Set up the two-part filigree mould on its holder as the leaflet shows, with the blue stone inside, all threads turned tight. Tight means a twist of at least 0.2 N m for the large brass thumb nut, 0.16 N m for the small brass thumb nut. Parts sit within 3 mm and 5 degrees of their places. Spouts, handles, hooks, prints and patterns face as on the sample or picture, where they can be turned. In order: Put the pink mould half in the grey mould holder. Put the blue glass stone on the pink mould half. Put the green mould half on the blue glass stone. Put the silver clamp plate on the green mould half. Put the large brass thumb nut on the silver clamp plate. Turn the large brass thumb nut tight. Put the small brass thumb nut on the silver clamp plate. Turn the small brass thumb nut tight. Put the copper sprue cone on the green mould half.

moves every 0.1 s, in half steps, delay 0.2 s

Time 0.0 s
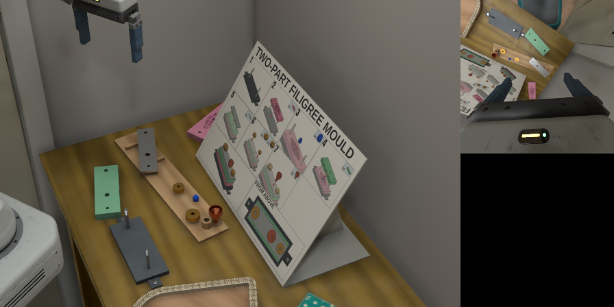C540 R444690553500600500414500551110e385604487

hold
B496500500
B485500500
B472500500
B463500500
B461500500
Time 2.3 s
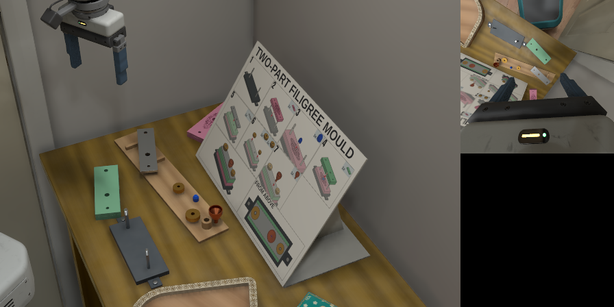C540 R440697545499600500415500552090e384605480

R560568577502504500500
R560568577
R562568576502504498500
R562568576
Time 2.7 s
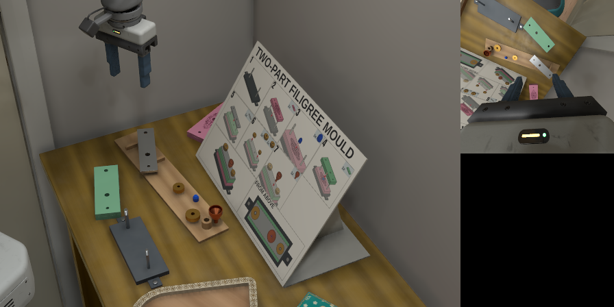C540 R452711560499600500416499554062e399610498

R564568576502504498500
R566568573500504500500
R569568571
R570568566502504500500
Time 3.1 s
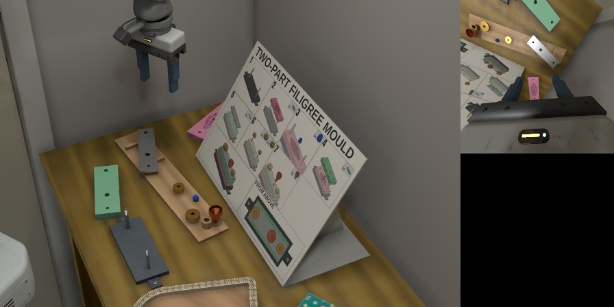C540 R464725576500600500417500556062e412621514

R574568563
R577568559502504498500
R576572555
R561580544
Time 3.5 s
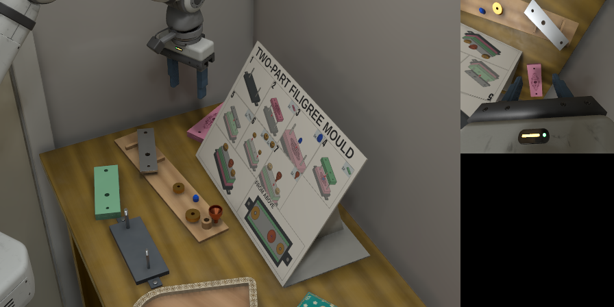C540 R478739589499600500418499558062e425636527

R543584529502502500500
R524572515
R510550506
R500524502
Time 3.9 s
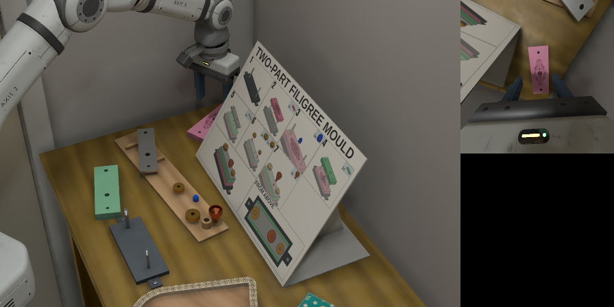C540 R490755599499600500419500559062e435655536

R500508500
hold
hold
hold
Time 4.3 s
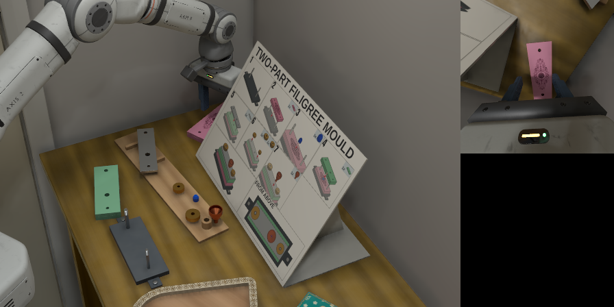C540 R491762599500600500419500559062e437659538

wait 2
R493508506
R488518511
R488524511498500500500
R495524505
R498522502
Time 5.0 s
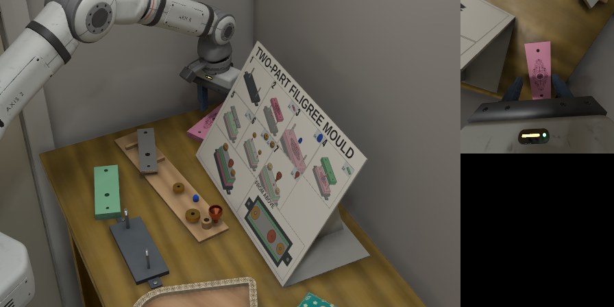C540 R490763600500600500419500559062e437660539

R500518500
R500510500
hold
hold
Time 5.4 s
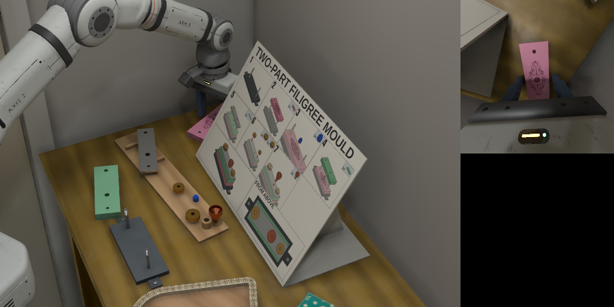C540 R489768601500600500419500559062e437663540

hold
R500500500500500500460
R500500500500500500460
R500500500500500500460
R500498500500500500460
R500498500500500500460
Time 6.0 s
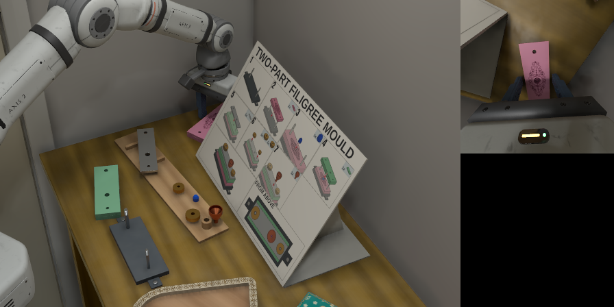C540 R490768601500600500419500559058e437663540

R500498500500500500490
R500500498500500500490
R500500498500500500490
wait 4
R498480500
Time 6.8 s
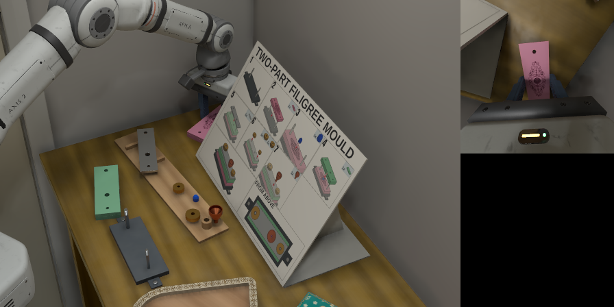C540 R490768601500600500419500559050e437663540

R498456500
R500422500502494500500
R497400495500486500500
R483394479500476500500
R462406459500468500500
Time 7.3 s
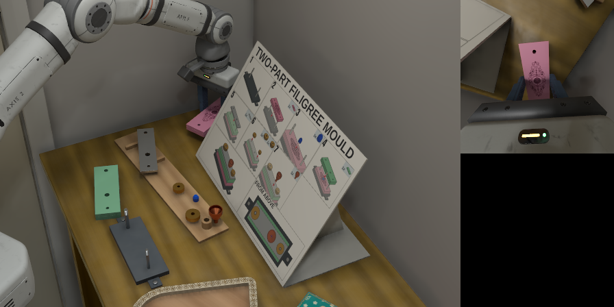C540 R489761601500600500419500558050e436659539

R442440433500464500500
R430472415498462500500
R427494404498462500500
R431498401498460500500
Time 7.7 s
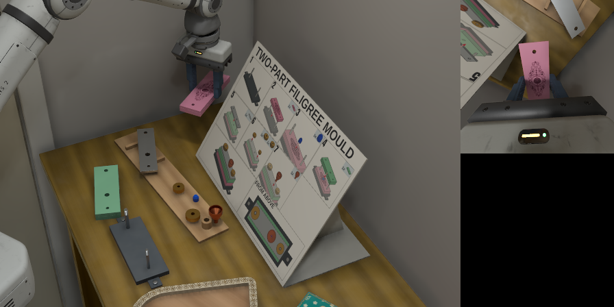C540 R483743594500600501409500541050e429642531

R441498392500460502500
R452498388498460502500
R467498382498462500500
R477498380498462500500
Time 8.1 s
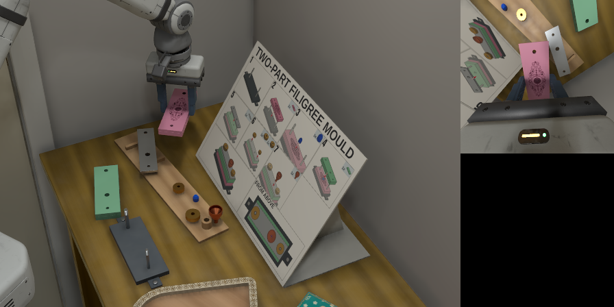C540 R470742574500600500401500514050e420627519

R491500379500462500500
R505500378500462500500
R518500379498462500500
R527500383498462500500
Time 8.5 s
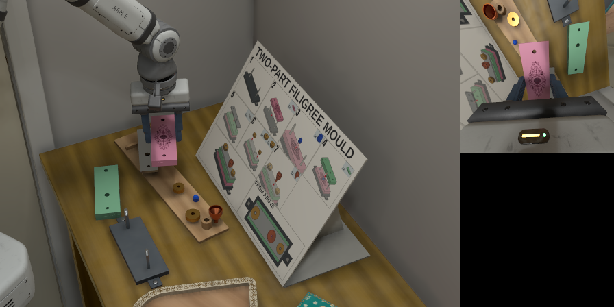C540 R465742550500600500401500488050e416619506

R532506388498468500500
R533514400498476500500
R524526431498486500500
R513532464
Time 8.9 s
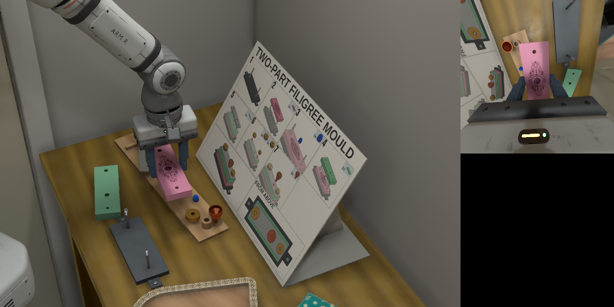C540 R470743527500600500407500463050e417615495

R506524488
hold
hold
hold
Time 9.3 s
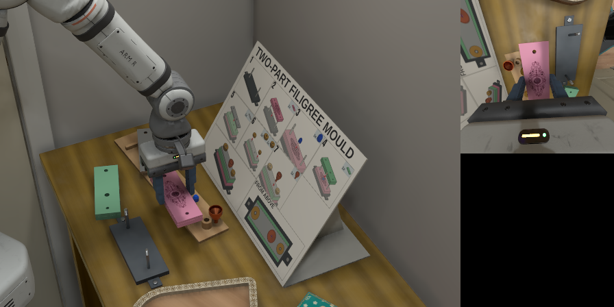C540 R473748517499600499410499457050e421617492

R500500502
hold
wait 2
R490498490
R475496481
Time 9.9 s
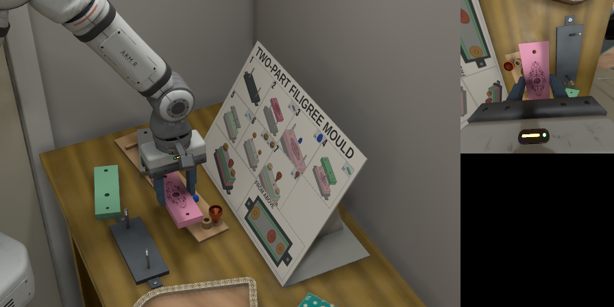C540 R473749517499600499409499458050e421617493

R455494465
R440496454
R433500447
R435502449
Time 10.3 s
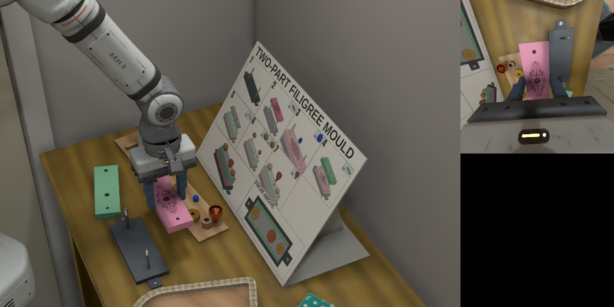C540 R467748512500600499409499457050e418615491

R450508462
R470512476
R485512489
R495508495
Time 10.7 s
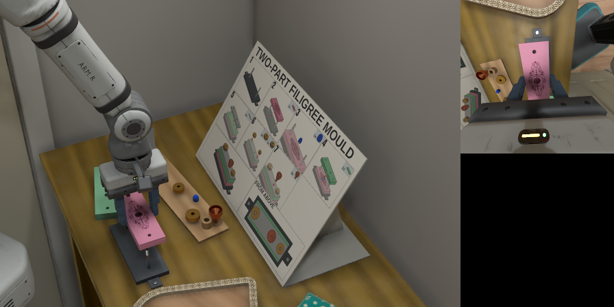C540 R456749503500600500409500458050e411611486

R498508498
R500508500500498500500
hold
hold
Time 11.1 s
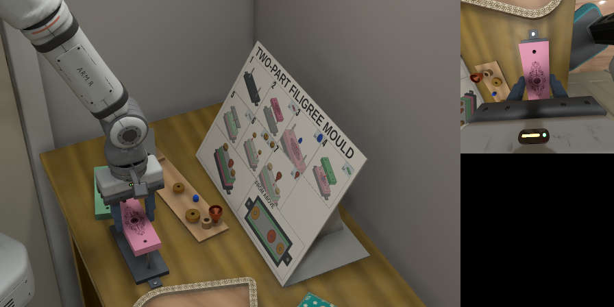C540 R455751502499600499409499458050e412612486

hold
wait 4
R500500502500502500500
hold
R500502502
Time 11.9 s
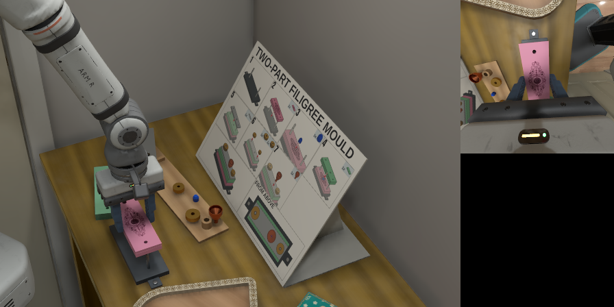C540 R455752502500600499410499457050e413612486

R500506500
R500516500
R500522500
R500524500
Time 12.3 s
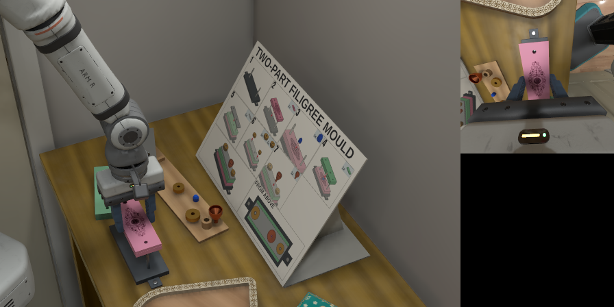C540 R455752503500600499409499458050e414613486

R500518500
R500510498
R500504500
R500500500
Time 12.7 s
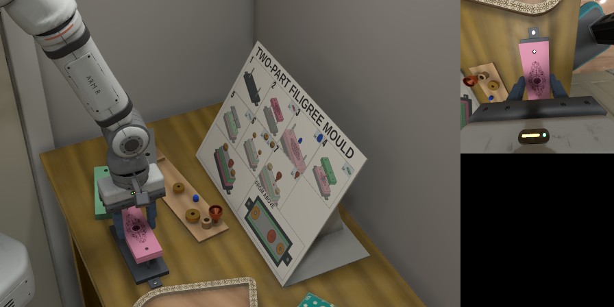C540 R455757503499600499409499458050e418615488

hold
hold
R500510500
R500524500
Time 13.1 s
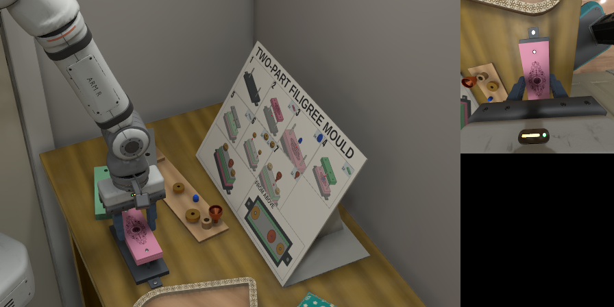C540 R455758503499600499409499458050e419615488

R500534500
R500534500
R500526500
R500518500
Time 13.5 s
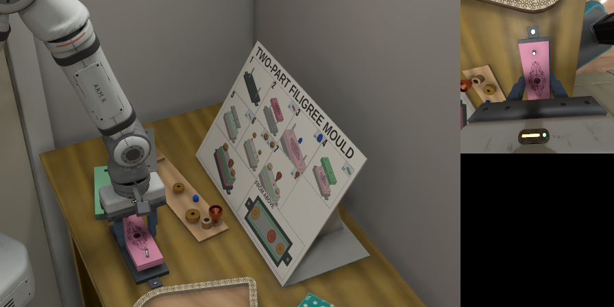C540 R455762503499600499409499458050e423617490

R500508500
hold
hold
R500502500500500500510
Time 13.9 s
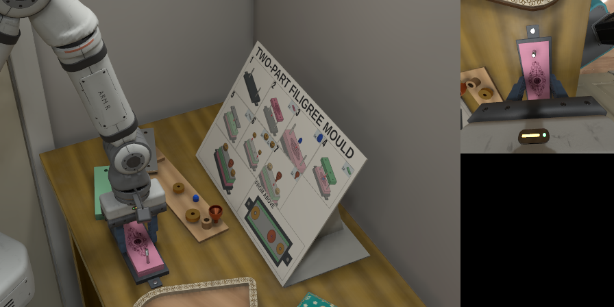C540 R455766503500600499409499458050e426620491

hold
hold
hold
hold
hold
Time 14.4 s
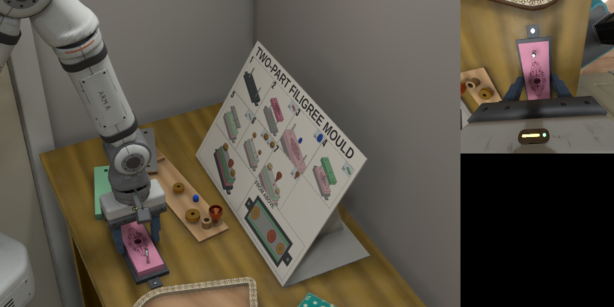C540 R455766503500600499409500458060e427620491

R500482500
R500464500500500500461
R500446502
R508442508500502500500
R531452536500504500500
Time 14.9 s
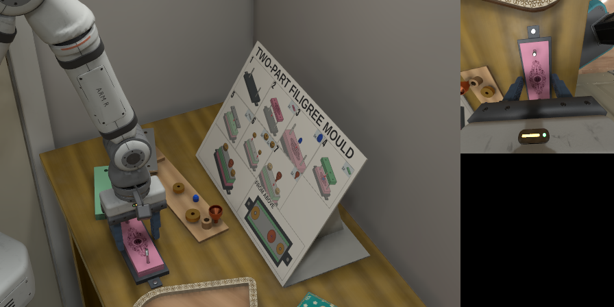C540 R455763503500600499409500458060e423618490

R551470562500506500500
R565488582500506500500
R568496585500508500500
R569500587502508500500
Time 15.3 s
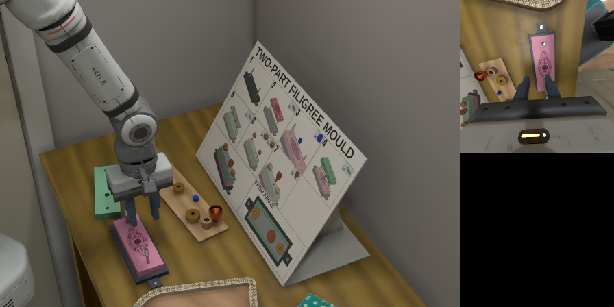C540 R460753509500600499408500460028e418615490

R569504587502508500500
R565516578502508500500
R554528566
R534536542502504500500
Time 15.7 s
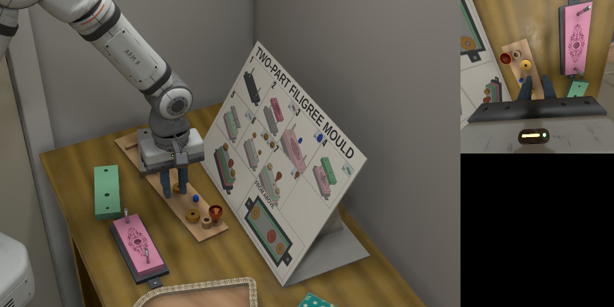C540 R474753527500600500406500465021e425621499

R515536519
R503522503
hold
R500500498
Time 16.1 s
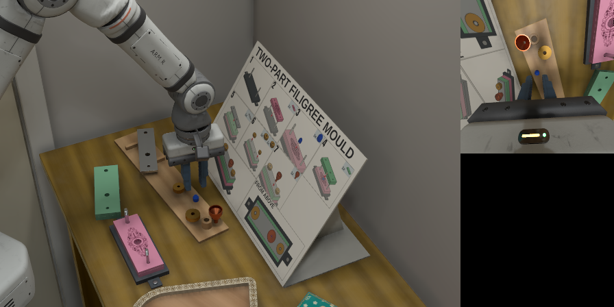C540 R481759536500600500405500468021e432628505

hold
hold
hold
hold
